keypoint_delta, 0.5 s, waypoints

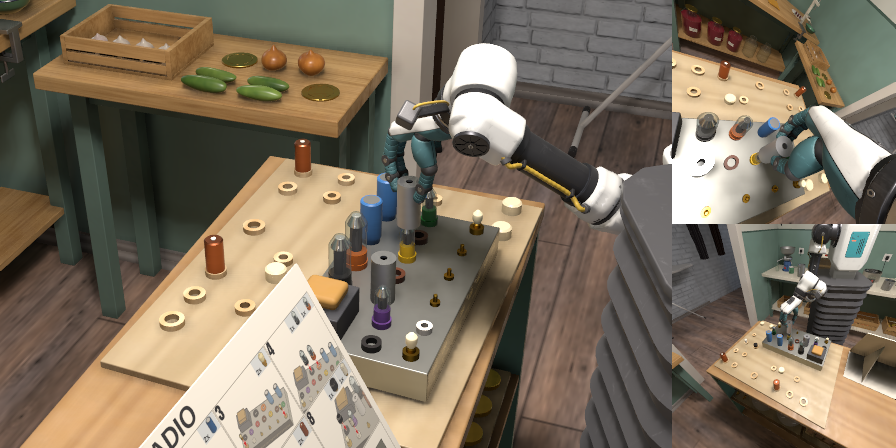R 101 703 1207, -2 100 1, -58 -2 82, 24, tips 17 27 124, 24 67 126, 5 65 125, -10 43 56, -22 42 51. Base. Camera 882, 0 53 85, 100 0 0

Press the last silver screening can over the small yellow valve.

R501536499490499512507499489t502529490i498484495m500488495r500500500l500500500 B500500500
